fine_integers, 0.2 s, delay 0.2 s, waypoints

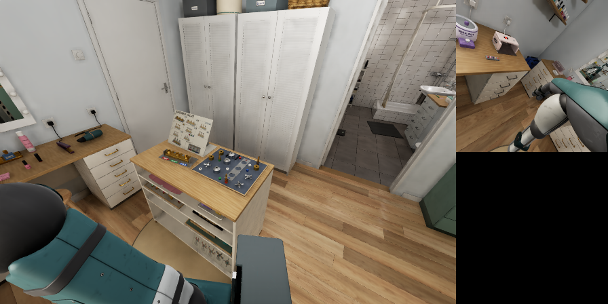R 658 41 260, 0 -2 -100, 100 -1 0, 96, tips 15 -12 123, 21 106 124, 4 106 125. Base. Head -83 35. Camera -52 125 788, 9 -83 -55, -99 -11 0
65808,4138,25992,22247,21999,-175,9600,1504,-1202,12308,2121,10562,12426,405,10631,12533,0,0,0,-14567,6083

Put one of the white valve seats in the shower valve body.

65876,4147,25946,22220,22062,-161,9600,1500,-1198,12309,2123,10560,12426,403,10630,12534,4521,-347,-1551,-14561,6084
